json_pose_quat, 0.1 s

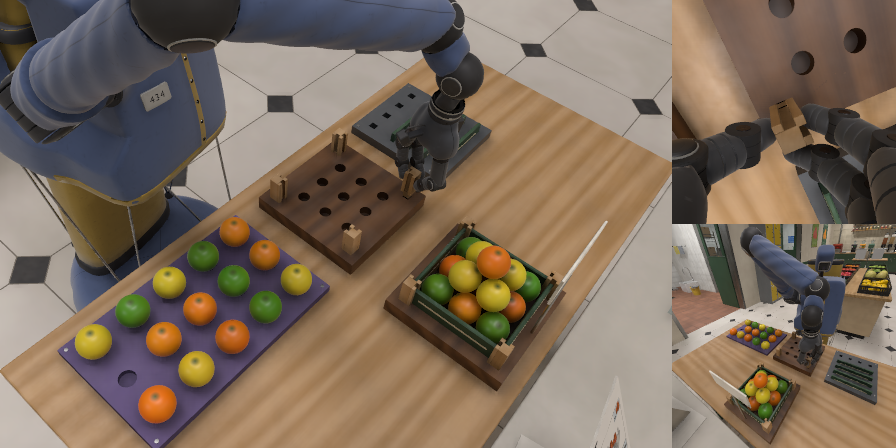R 698 67 77, -10 3 -99, -80 59 10, 9, tips 0 -16 176, 15 21 179, -15 10 175. Base. Camera 914 -778 945, -26 58 -77, 87 49 8
{"arm": {"position": [0.698, 0.067, 0.077], "rotation": [0.041, 0.452, -0.890, -0.036], "gripper": 0.009, "thumb": [0.000, -0.016, 0.176], "index": [0.015, 0.021, 0.179], "middle": [-0.015, 0.010, 0.175]}, "base": [0.000, 0.000, 0.000]}

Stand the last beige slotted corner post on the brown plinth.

{"arm": {"position": [0.698, 0.067, 0.071], "gripper": 0.000, "thumb": [0.000, -0.007, 0.173], "index": [0.015, 0.008, 0.174]}}
